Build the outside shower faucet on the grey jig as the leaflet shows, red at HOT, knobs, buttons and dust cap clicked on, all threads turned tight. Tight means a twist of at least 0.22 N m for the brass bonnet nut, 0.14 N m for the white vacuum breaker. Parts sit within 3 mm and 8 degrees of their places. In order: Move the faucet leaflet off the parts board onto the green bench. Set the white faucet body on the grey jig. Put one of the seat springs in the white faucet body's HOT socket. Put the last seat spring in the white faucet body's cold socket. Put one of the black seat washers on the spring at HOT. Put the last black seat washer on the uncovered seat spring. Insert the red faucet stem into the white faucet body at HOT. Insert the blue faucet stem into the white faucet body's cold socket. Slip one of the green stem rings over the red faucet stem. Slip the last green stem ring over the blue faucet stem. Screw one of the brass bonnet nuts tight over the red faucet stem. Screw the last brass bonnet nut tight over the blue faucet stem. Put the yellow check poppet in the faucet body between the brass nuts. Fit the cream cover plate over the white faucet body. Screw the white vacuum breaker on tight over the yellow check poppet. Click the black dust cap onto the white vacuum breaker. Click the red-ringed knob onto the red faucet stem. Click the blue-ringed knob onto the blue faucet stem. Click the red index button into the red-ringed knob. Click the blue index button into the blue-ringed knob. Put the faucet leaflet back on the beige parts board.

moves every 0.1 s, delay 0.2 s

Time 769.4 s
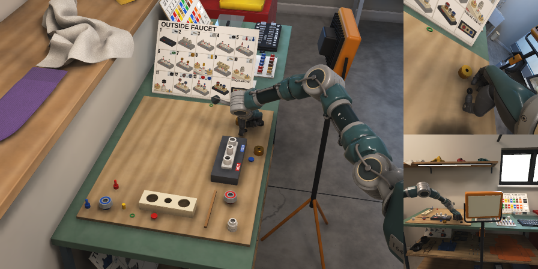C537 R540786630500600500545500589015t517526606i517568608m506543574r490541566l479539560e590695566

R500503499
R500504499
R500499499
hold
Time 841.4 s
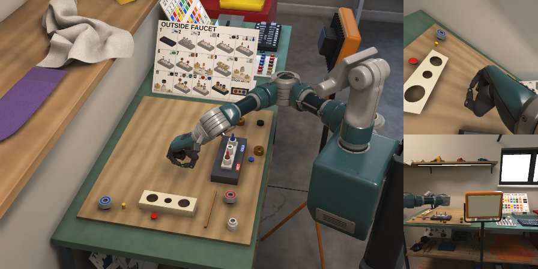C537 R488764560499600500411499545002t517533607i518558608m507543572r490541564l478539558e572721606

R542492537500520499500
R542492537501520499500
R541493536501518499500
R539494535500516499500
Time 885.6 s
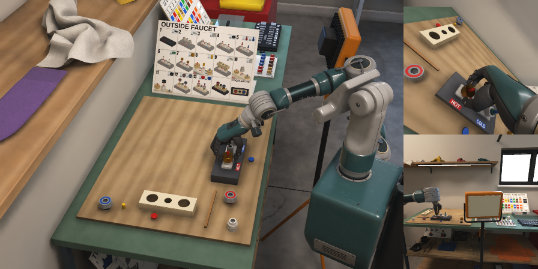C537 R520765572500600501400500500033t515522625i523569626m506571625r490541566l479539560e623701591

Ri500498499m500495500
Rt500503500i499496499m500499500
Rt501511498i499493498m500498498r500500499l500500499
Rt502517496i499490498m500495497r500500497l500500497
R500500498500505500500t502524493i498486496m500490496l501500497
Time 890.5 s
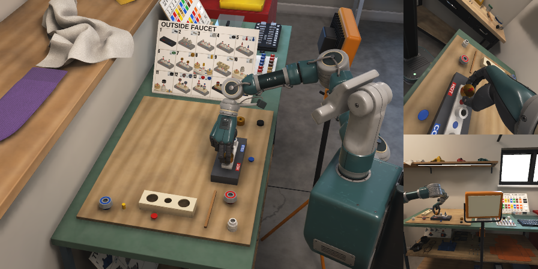C537 R520765572500600500460500409027t517524624i524567626m506566625r490543556l478542551e607698592

hold
R501500499500502500500t503528491m500490497
R501500499500510500500
R501501498501520500500e517504500
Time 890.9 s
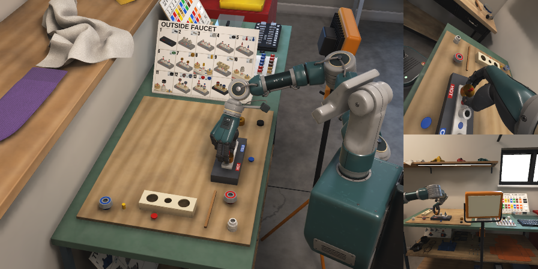C537 R520765572500600500451500413027t517524624i524567626m506566625r490543556l478542551e608697592

R501500498501526500500
R501500499501527500500e521506500
R501500499500527500500
R500500498500528500500e518505499
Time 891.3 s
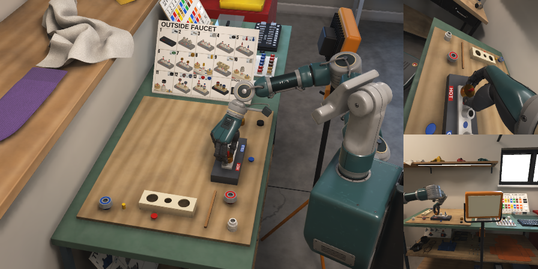C537 R520765572500600500430500429027t515525624i524567626m506566625r490543556l478542551e615698592

R500500498501528500500
R500500498501526500500
R501499498501517501500
Rt508528490m499488495
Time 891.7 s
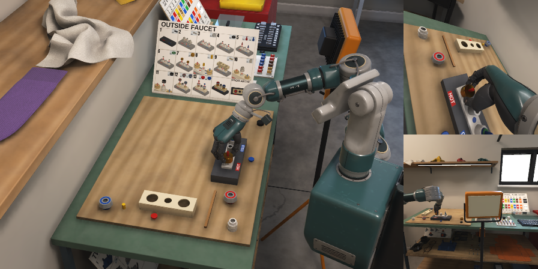C537 R520766572500600500408500460027t513525624i524567626m506567625r490543556l478542551e621699591

R500500499500502500500
hold
hold
R501499498500501500500t505515497i498491498m500494498
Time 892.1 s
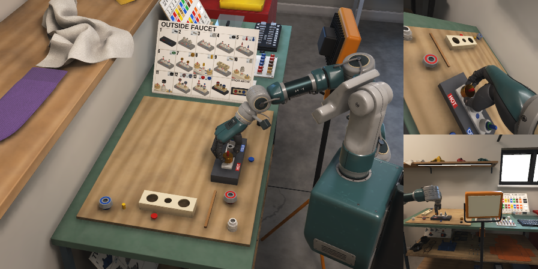C537 R520766572500600500405500469027t513525624i524566626m506567625r490543556l478542551e622698591

Rt499500500i500499500m501500500
R501500498501497500500t500499500i500501500m500501500
R500500499501489500500t500499500i500502500m500501500
R500500499500475499500t501499500i500502500m500502500e491515504
R500499500499464499500t500498500i500502500m500502500
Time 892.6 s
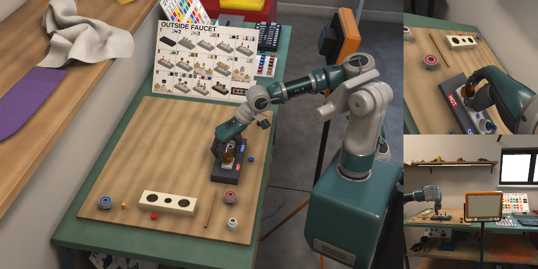C537 R520766572500600500406500467031t512523624i525568626m506568625r490543556l478542551e621699591

R500500499499457499500t501496500i499506499m500505500r500500503l501498502
R500499499500456500500t502498500i499504499r500499504l501498503
R500499498500456500500t502500500i499502499m500502500r500498507l501498506
R500499499499456500500
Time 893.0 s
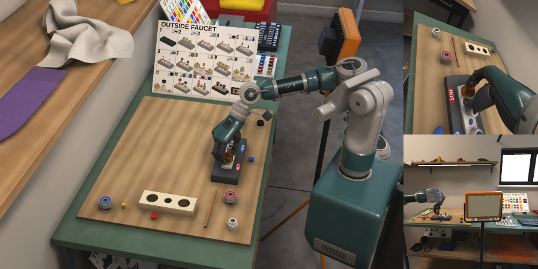C537 R520766572501600500433501426038t513520624i524573626m506572625r490542557l478541552e612704593

R500499498499459500500t501501500i500499500r500500503l500499503
R500499498499464500500t501503500i500498500m501497500r500500504l500500503
R500499498500477500500t501505500i500496500m501495500
R500499499501489500500t500505500i500495500m500495500
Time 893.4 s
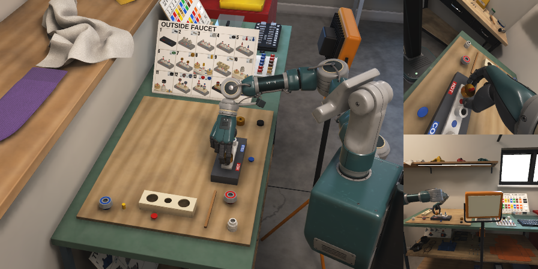C537 R520766572500600500485500401038t515521624i524573625m506573625r490541563l479539557e599705592

Rt500499500i500496500m500495500
Rt500501500i500499500m500499500
R501500499500500499500t501511498i499496499m500495498r500500498l500500499
Rt502521494i499491497m499491496r500500497l501500497
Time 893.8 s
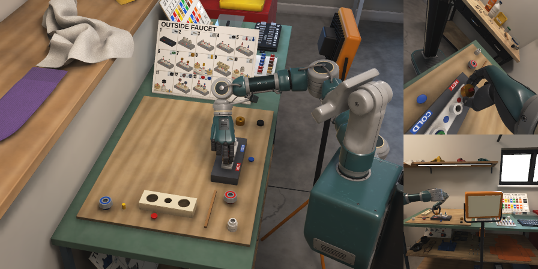C537 R520766572500600500501500400031t515523624i524570626m506568626r490541566l479539560e596705592

Rt502527491i499487496m499487494
Rt502525492r500500497l501501497
R500499498500501500500i498486497m500486495r500500497
R500499498500506500500t503525492l500500498
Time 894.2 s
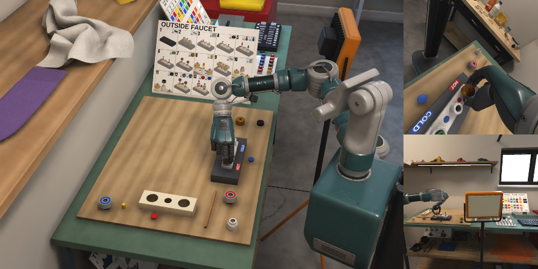C537 R520766572501600500501500400027t515526624i524569625m506568625r490541564l479539557e596705592

R500499498501515501500r500500497l500500498
R501500498501522501500e520498502
R501500498500525500500m499487495r500501497l500501498
R500500499500525500500
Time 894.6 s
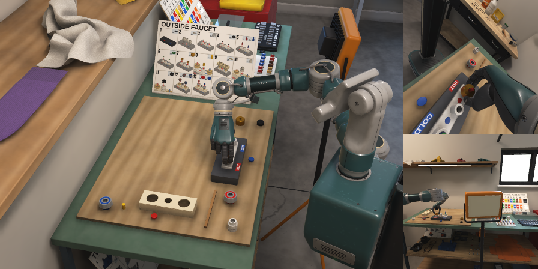C537 R520766572500600500488500401027t512526624i524568625m506568625r490541560l479540554e600705592

R500500499501525500500t509526492i498489497r500501498l500501498
R500500499501521501500
R500500499500515501500t511526492m500486495r500501498
R500500499500511501500
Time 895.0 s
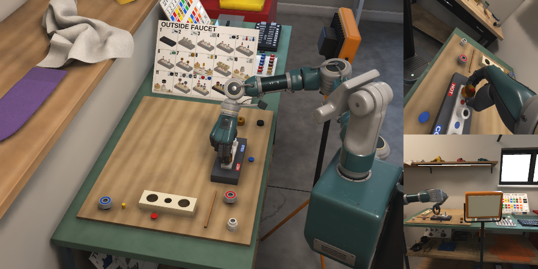C537 R520766572501600500455501410027t510526624i524567625m506568625r490541558l478541552e608704593

R500500499500496500500
Rt512526491r500501499l500501499
R500500498
hold
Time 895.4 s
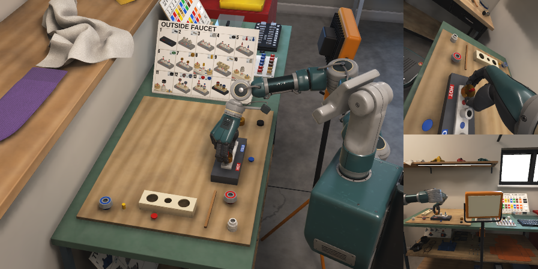C537 R520766572500600500452500412027t512526624i524568625m507568625r490542556l478541551e608705593

hold
hold
R501500498501509500500
R501500498501516500500
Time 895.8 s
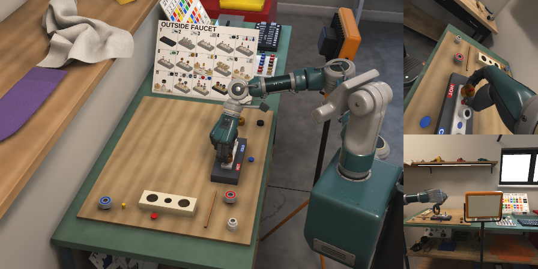C537 R520766572500600500453500412027t514525624i523568625m507567625r490543556l478542550e609704593

R501500498500520500500
R501500498500520500500
R500500498500514500500t512527491i498488496
hold
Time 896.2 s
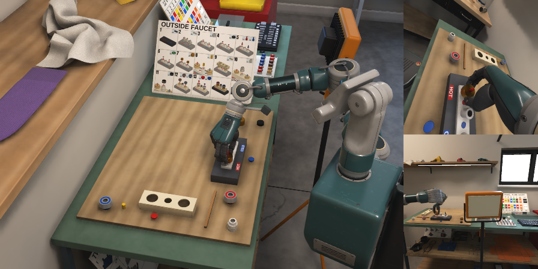C537 R520766572500600500436500423027t511526624i524567625m507568625r490543556l478542550e614704592

hold
Rt515527491
hold
R501499498501504500500
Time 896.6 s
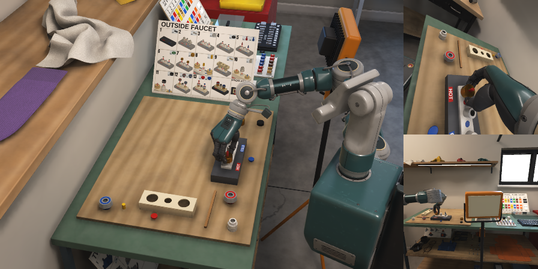C537 R520766572500600500430500428026t511526624i524567625m506567625r490543556l478542550e615704592

R502499497501509500500
R502500497500513500500
R502500497500515500500t515527490m499489495
R501500498500513500500
hold
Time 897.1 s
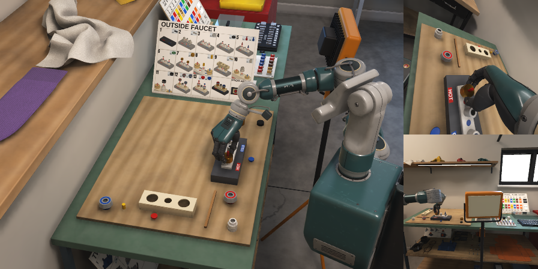C537 R520766572500600500422500437026t511526624i524568625m506566625r490543556l478542550e618704592

Rt516527491i497486496m500490497
Rt513526491i498485496m500493498
hold
R501499498500500500500
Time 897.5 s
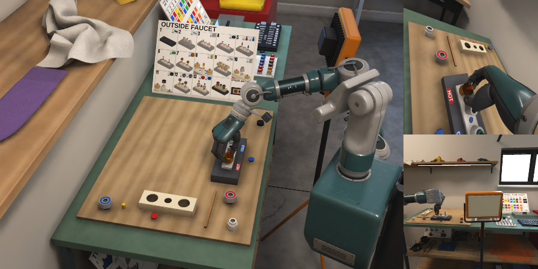C537 R519766573500600500417500444024t515527624i523569625m506562624r490543556l478542550e619704592

hold
hold
Rt509525491i497483495m500497499
R500499498500500500500
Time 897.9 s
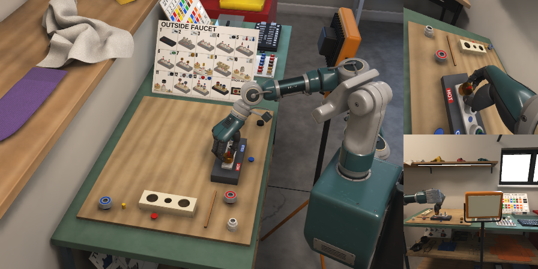C537 R519765574499600500418500443023t516527624i524570625m505561623r490543556l478542550e619704592

hold
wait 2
R500499499500500500500
hold
hold
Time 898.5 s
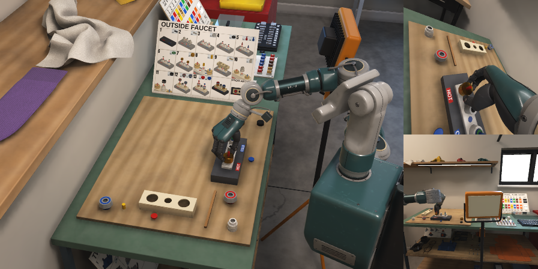C537 R519765574499600500418499443022t517528624i523570625m505560623r490543556l478542550e619704592

Rt507524492i498482495m500499500
hold
R501500496500501500500t504514497i499490498
R502500493500503499500t500501500i500499500m500499500
R502500492500502499500t500499500i500501500m500501500
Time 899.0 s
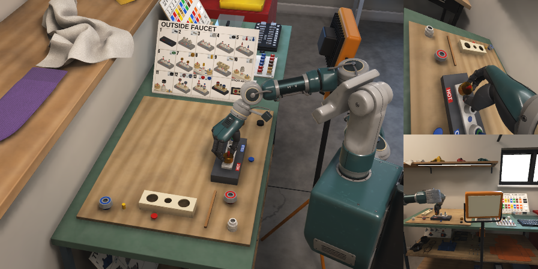C537 R519765574499600500418499443022t517528624i524570626m505561624r490543556l478542550e619704592

R502500492500495499500t501499500i500502500m500502500
R502501493500484499500t502499500i500503500m500503500
R502501494500472499500i500503500m500502500
R501500496499464499500t503497499i500503500m501507500r500499502l500499501
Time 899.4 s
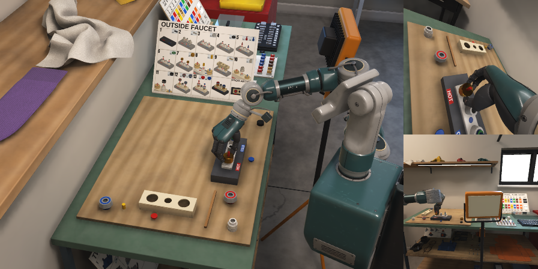C537 R520765573500600500420500440029t514524624i524572626m505563624r490543556l478542550e617704592

R500500497499461499500i500501499m501509500r500498506l501498505
R500500497499461500500t500498500i500499500m502509501r500499505l500498504
R501499498500462500500m501504501r500499503l501498506
R502499498500469500500t498504501i500496501m500497501r500499506l501499505
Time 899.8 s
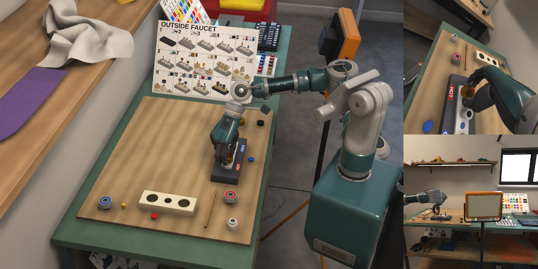C537 R520766571501600500457500410037t517521624i524574625m506572624r490541559l478541553e606706593

R501499498500482499500i500495500
R501500498500493499500t499500500i500494500m500495500l500500502
Ri500493500m500495500
Ri500494500m500495500
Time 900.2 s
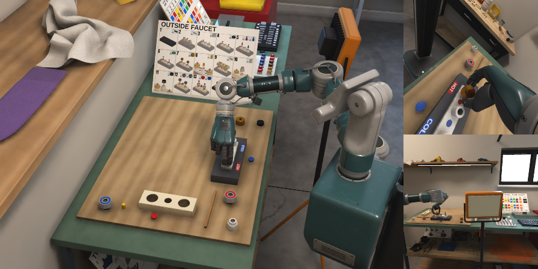C537 R520766571501600500492500400034t515521625i524570626m506571626r490540566l479539559e598706592

Rm500495500
Rt500501500i500499499m500494500
Rt501510498i499494498m500496498r500500499
Rt501521496i499489497m500493497r500500497l501500497
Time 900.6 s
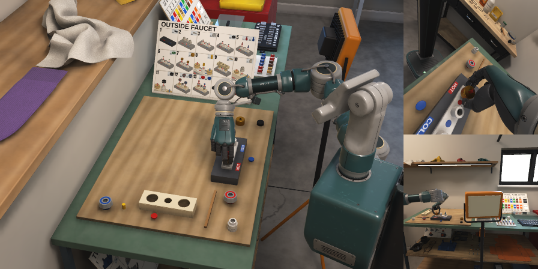C537 R520766571501600500492500400031t515519625i524565626m506566626r490540566l479539559e598706592

Rt502522495m499493496
R500499500i498489497m499491496r500500497
Rt502521495i498489497r500500497l501500497
Rt502520495
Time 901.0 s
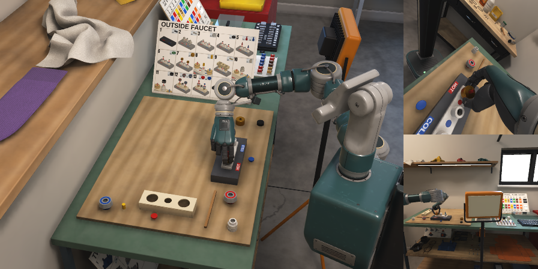C537 R520766571501600500492500400028t515522624i524564626m506565625r491540563l479539557e598706592

Rr500500497
Rr499500497l500500498
hold
hold
R501499498500502500500r500501498l500501499
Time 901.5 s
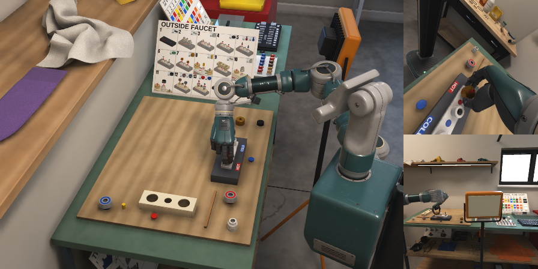C537 R520766571501600500492500400027t515522624i525564626m506565625r490540559l479539554e598706592

R500499498501510500500
R500499498501519501500e517496501
R500499498501524501500t503522494i497488496m500490496r500501499l500501499
R499499499500525501500t505525494i497488496m500488496
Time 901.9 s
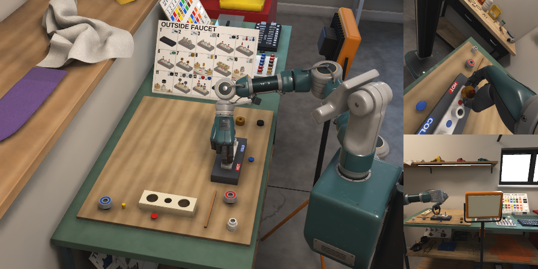C537 R520766571501600500484501401027t514522624i525563626m506565625r490540557l479540552e601705592

R498500499500526500500t506527493i497487496m500486495r500502499l500501499
R497500499500525500500t508528492m499485494
R498500499501520501500t510528492
R498500500501514501500t512528492
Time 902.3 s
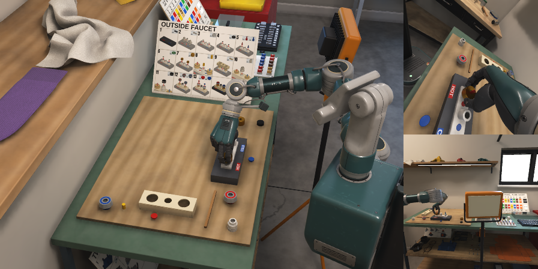C537 R520766571501600500451500413026t510522624i524561625m507566626r490542556l478541551e610705593

R498500500501511501500
R498500500500509500500t514528491i497488495
R500499499500498500500
hold
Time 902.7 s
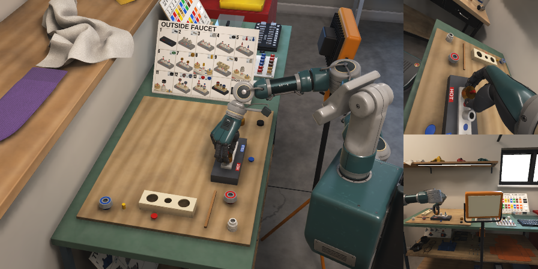C537 R520766571500600500436500423026t509522624i524561626m506565625r490542556l478541551e613705592

R500500498t515528491i497487495
hold
hold
R500499498500506500500
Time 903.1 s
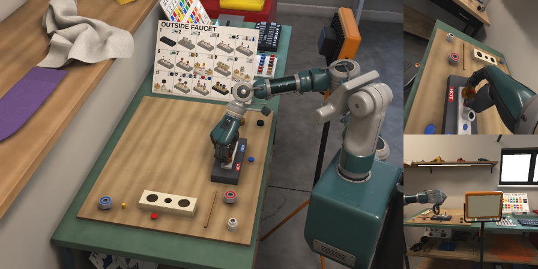C537 R520766571501600500439500421026t511522624i524562625m506565625r490542556l478541551e612705593

R500499498500511500500
R500499498500514500500t514529491
R499499498501514500500
R499499499501510500500
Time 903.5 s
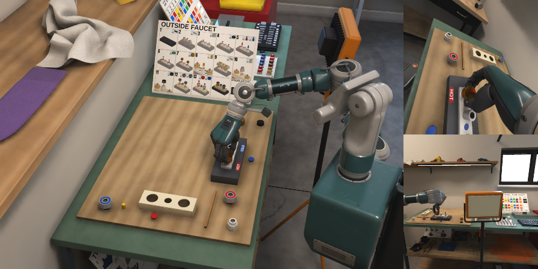C537 R520766571501600499433500426026t511522624i524561625m506565625r490542556l478541551e615705592

Rt503525492m500485493
Rt491517495m500488495
hold
hold
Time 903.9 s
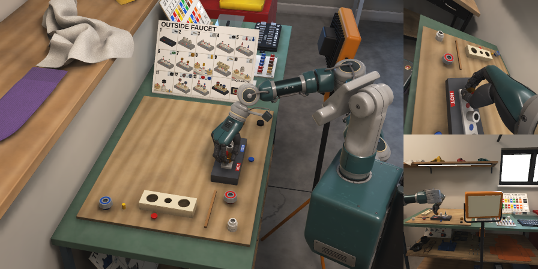C537 R520766570501600499426500433006t529538620i523556624m506563624r490542556l478541551e616705592

R498499503501509501500
R498499503501517501500
R497499504501522501500
R497499504501521500500
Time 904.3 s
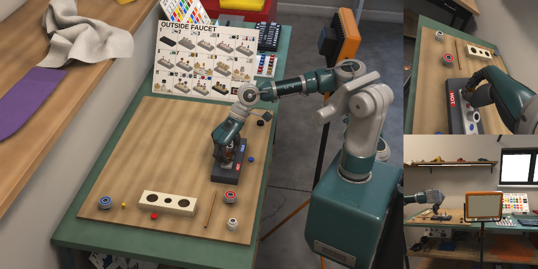C537 R520766569501600499421500439006t528538621i523556623m506563625r490542556l478541551e618704592

R497499505501514500500t491513495i499492498m500486495
Rt492510496i499490497m499484494
hold
hold
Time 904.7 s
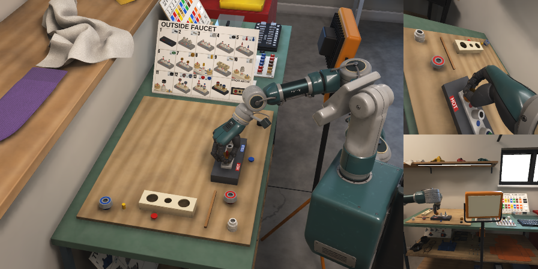C537 R519766569501600499409500458000t526543620i522553623m507562625r490542556l478541551e620704592

Rt493512495i498490497m500484494
R500500500500500500500
hold
Rt493515494i497489496m498484493
hold
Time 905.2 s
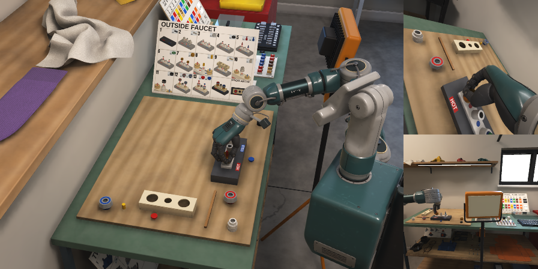C537 R519766568500600498409500458000t525542620i523551624m507559625r490542556l478541551e620704592

R501499498500500500500m498485493
Rt493514494i498488495
Rt494515494i498487495m499486494
Rt494514494i498487495m500488495
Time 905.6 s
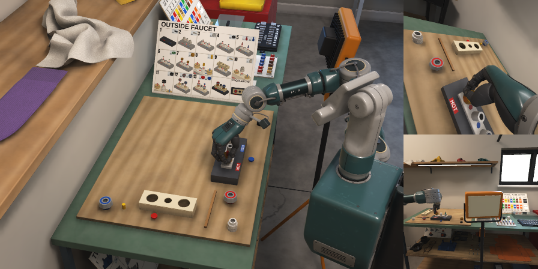C537 R519765568500600498409499458000t525543621i522551625m505556625r490542556l478541551e620703592

hold
Rt495509494i499490495m500491495
Rt493496499i501505500m500503498r500498502l500499501
Rt492480503i502518501m500515501r500498507l501498506
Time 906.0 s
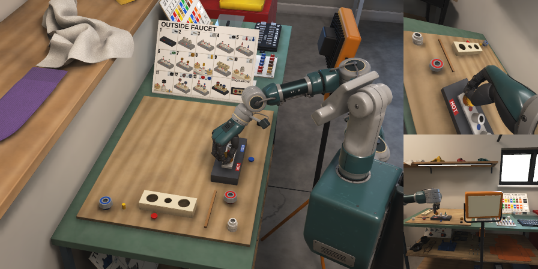C537 R518765567500600498409499458000t524544621i522552626m506553624r490542556l478541551e620703592

Rt492474504i502521501m501516501r500499506l500498505
Rt490470505i501516500m500516502r500500504
Rt488471504r500500502l500500502
Rt489481501m500504500r500500502
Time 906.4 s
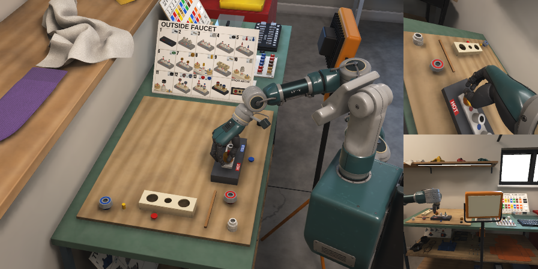C537 R519765567500600498409499458019t523535621i524570626m506567625r490541562l478539556e620703592

Rt496495500l501500502
R500499499501500500500t502506500i500499500r500500502
R501500505502502500500t504509500l500500502
R502500508502500500500t503508500r500500502
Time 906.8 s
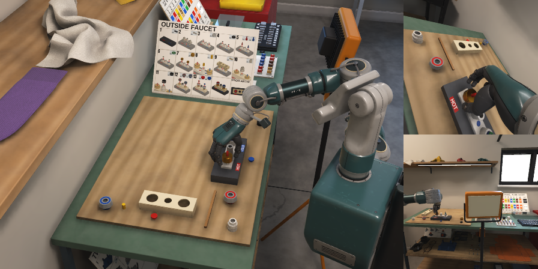C537 R519765569500600498409499458048t511511624i524574626m506573625r490541564l479539558e620703592

R502500506501494500500t502505500l500500501
R502500502500481500500
R502500500500466500500
R502499501500456500500
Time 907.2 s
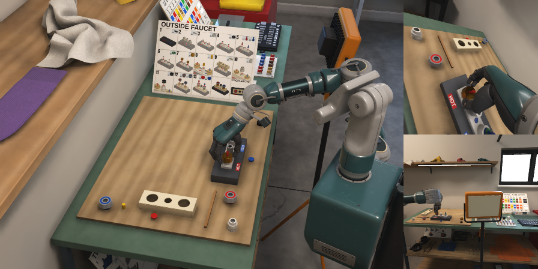C537 R520766571500600500411500454039t515520624i524573626m506573625r490541566l478539560e619704592

R502498501500451500500
R502498501499452500500
R501499501499457500500
R500499501500467500500t500503500i500493499m500495500
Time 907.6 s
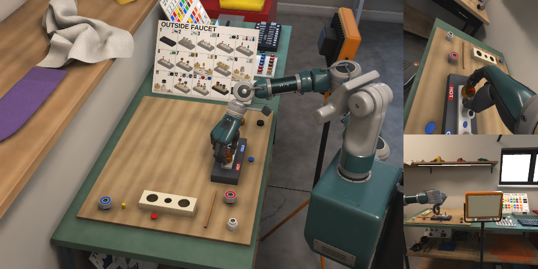C537 R520765572500600500453500412038t515521624i524573626m506573625r490541566l479539560e607706593

R499499500501481500500
R500499500t500503500i500498499m500501500
R501500501500499499500t500503501i499500500m500502500
Rt500503501
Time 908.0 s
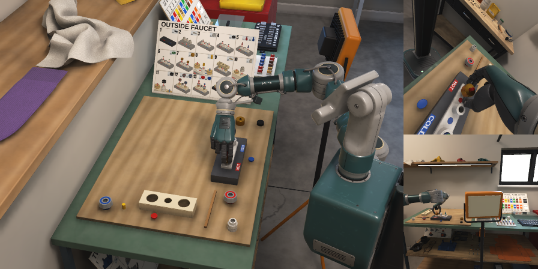C537 R520765572499600500490500400033t515523624i524571626m506570625r490541566l479539560e599707592

Rt499504500
R500499499501500500500t499506500
Rt500506500
R500500499t500504499i500496499m500497499
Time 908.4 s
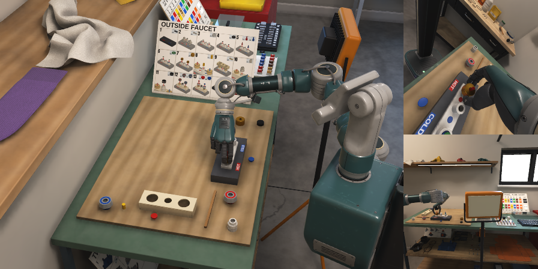C537 R520765573500600500491500400032t515527625i524573626m506573626r490541566l479539560e599707592

R500500499500501500500t501513496i499490498m500492498r500500497l500500498
R500500499500502500500t502522492i498485497m500487496l501500497
R501500499500510500500t503526490i498484496m500486495e508498501
R501500499501519500500i498484496r500500497l501501497
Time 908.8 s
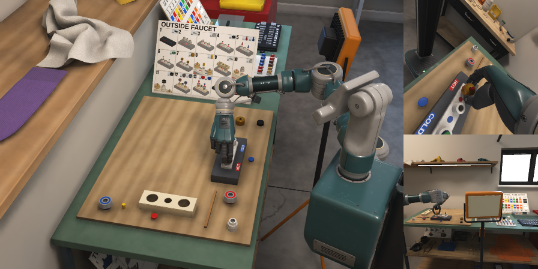C537 R520765573500600500490500401028t515529624i524572626m506572625r490541564l479539558e599707592

R501499499501524501500
R501499498501525501500t506525491r499500497l500500498
R500499499500526501500t509525491m498485495r499500497l500500498
R499500499500496500500
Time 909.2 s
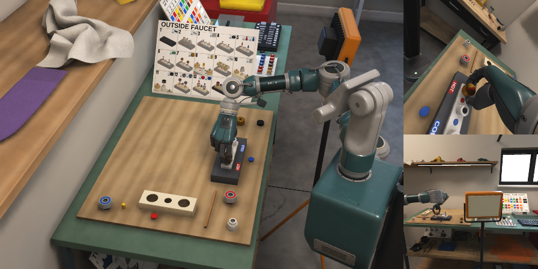C537 R521765573500600500462500407027t509530624i525570625m508573625r490541561l479540555e607706593

Rt511526491i497488497r500501497l500501498
R497500500
hold
Ri498487496r500501498l500501498
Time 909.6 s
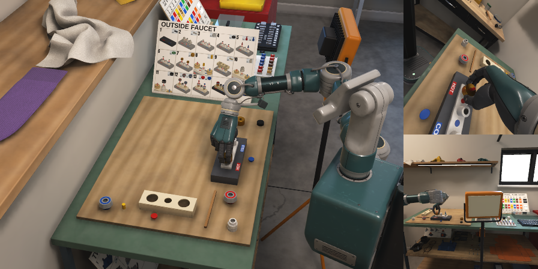C537 R520765573500600500466500406027t516529624i524570625m506572625r490541558l478541553e606707593

R500500499500502500500
R500500499500508500500
R500500499501515500500
R500500499501520501500
